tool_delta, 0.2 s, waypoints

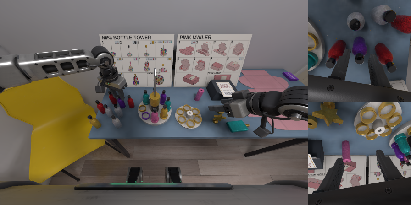R 267 346 251, -28 79 55, -89 0 -45, 61. L -181 399 344, 0 100 0, -92 0 39, 35. Base. Head 0 53. Camera 490, 0 80 61, 100 0 0

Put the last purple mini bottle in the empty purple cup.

R500500500 L500500499500500500476 B500500500
